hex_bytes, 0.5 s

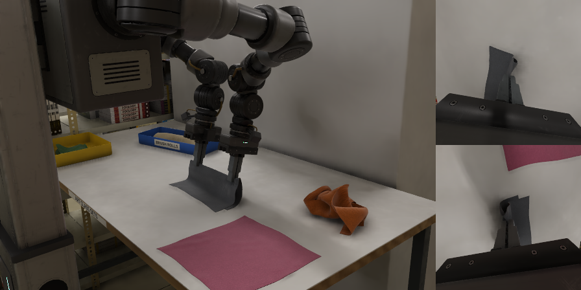R 25 444 1141, -21 96 -16, -77 -26 -58, 2. L -80 445 1285, -21 96 -16, 77 26 58, 2. Base. Camera 514, -1 29 96, 100 4 0

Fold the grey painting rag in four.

7FC5E193C659818801FFF7FCA209409AD7F7806FFF800800800
